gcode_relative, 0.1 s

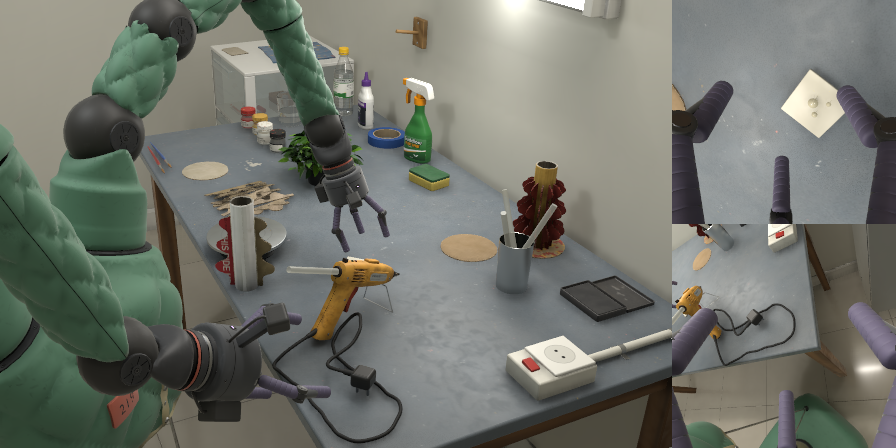R 436 -38 999, 45 75 -48, 86 -51 1, 102. L 307 609 826, 36 -1 -93, -49 -85 -18, 86. Camera 736 -713 1574, -31 83 -46, 94 35 0

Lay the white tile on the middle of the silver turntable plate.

T2 G91 G1 X-0.4 Y-0.4 Z-10.8 A0.1 B0.3 C0.0 S86.0
